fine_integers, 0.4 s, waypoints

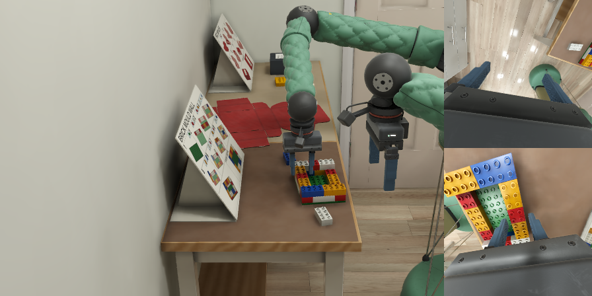R 662 125 60, 0 0 -100, 100 2 0, 43. L 562 613 311, 0 0 -100, 0 -100 0, 110. Camera 870 1673 894, 2 -90 -43, -100 1 -6
66232,12509,6028,22011,22353,27,4346,56175,61282,31109,31415,18,-35,11000

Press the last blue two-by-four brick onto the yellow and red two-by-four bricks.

67640,-2614,7632,21368,22992,17,4346,56115,61210,31172,31429,20,-15,11000
